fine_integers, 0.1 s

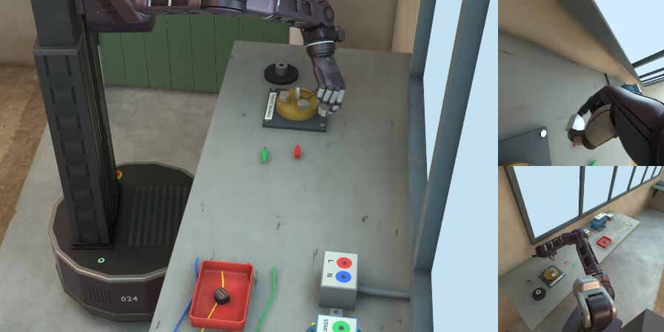R 524 -320 82, -21 -12 -97, 47 -88 0, 12, tips 12 22 104, 14 55 105, 5 38 53, -8 35 48, -18 34 43. Base. Camera 322 -1759 1148, 1 76 -65, 100 -2 -1
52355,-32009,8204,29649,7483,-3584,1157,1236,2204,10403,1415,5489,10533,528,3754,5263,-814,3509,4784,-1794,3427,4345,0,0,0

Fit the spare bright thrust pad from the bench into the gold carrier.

51805,-26125,8931,28646,9965,-3764,0,1519,4002,9805,1547,3649,9800,528,3756,5254,-899,3587,4705,-1787,3504,4268,-4,-22,1
